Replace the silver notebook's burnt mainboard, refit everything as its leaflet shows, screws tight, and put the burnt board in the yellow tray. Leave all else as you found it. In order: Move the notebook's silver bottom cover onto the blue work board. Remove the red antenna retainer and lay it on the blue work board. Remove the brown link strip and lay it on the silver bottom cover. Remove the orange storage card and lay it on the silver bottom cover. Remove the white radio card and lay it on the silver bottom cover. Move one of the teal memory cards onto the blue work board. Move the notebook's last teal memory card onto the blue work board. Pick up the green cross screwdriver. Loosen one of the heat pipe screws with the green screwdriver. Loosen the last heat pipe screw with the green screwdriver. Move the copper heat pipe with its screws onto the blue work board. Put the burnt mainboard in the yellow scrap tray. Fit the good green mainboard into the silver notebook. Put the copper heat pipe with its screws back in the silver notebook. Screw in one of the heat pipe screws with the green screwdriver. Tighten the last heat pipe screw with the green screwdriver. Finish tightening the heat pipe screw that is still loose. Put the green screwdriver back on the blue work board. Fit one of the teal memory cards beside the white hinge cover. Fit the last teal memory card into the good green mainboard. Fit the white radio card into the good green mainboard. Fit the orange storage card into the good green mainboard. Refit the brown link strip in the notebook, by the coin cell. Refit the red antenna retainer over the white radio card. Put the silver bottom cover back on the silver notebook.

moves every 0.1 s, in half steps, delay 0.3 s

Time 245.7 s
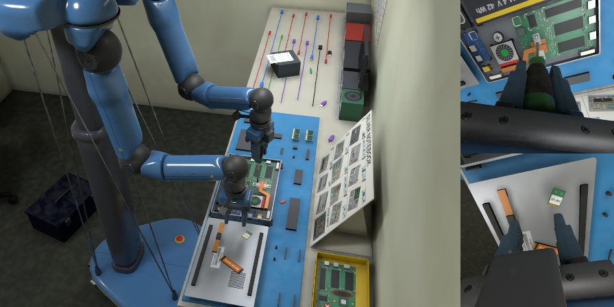C542 R502792489500600500598500480044e426745512 L521775548500600500543500590030e463739598

L500504500500384500500
L499504502500382500500
L497502501498384499500
L497502501498392499500
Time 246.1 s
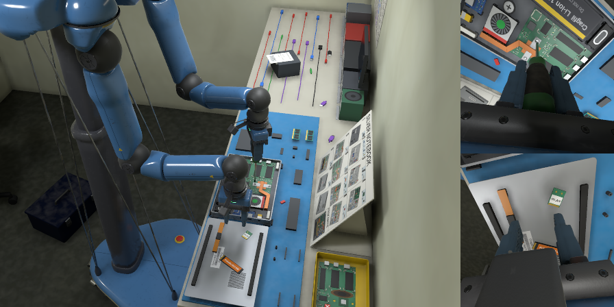C542 R502792489500600500598500480044e426745512 L519776549500600500457500590030e462739599

L497502501500432500500
L500500500500476500500
hold
L500498500
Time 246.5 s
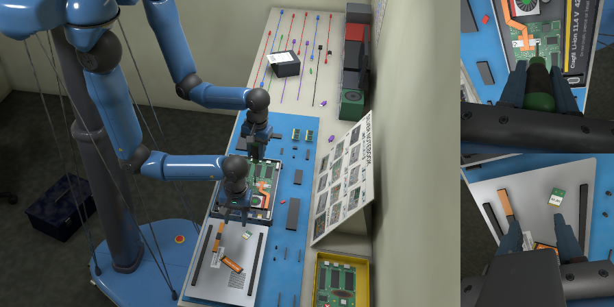C542 R502792489500600500598500480044e426745512 L519777549500600500405500531030e461739600

L500500500
L499504502
L499508502500508500500
L500506500500550500500
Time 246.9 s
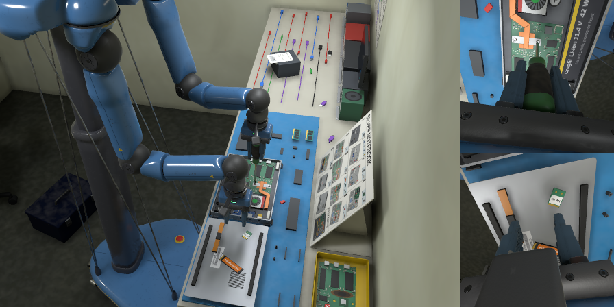C542 R502792489500600500598500480044e426745512 L519777549500600500404500527030e461739600

L501504498501594498500
L503504499500614500500
L503502499500618500500
L501502498500620500500
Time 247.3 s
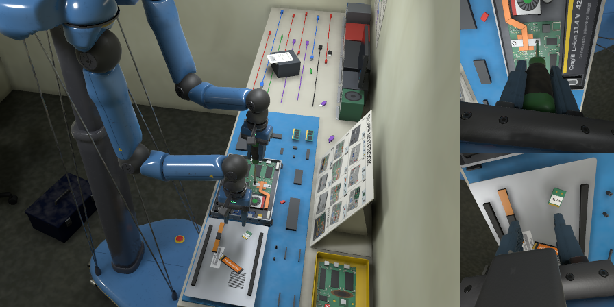C542 R501792490500600500598500480044e426745512 L519777549500600500414500550030e461739600

L501502498500620500500
L499502497500620500500
L499502497500620500500
L499502497500620500500
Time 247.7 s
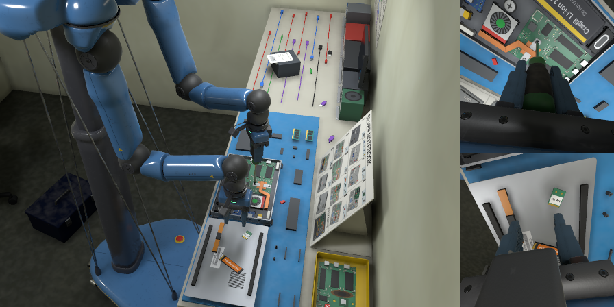C542 R502792489500600500598500480044e426745512 L519778549500600500484500599030e461739599

L499502497500620500500
L498502499500620500500
L498502499500622500500
L498502499500622500500
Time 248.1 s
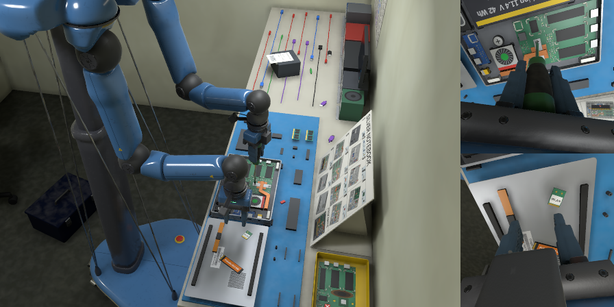C542 R502792489500600500598500480044e426745512 L519778548500600500575500566030e462739599

L498502499500620500500
L497502501500620500500
L497502501500620500500
L499502502500622500500
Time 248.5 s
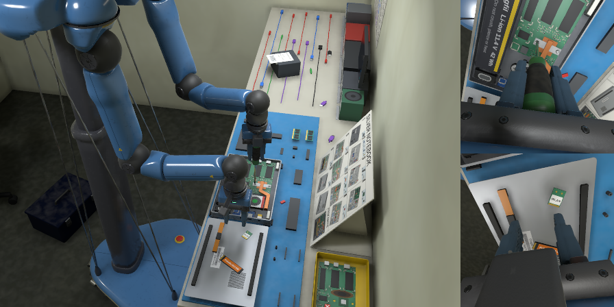C542 R502792489500600500598500480044e426745512 L519778548500600500600500493030e461739599

L499502502500622500500
L499502502500620500500
L499502502500622500500
L499502502500622500500
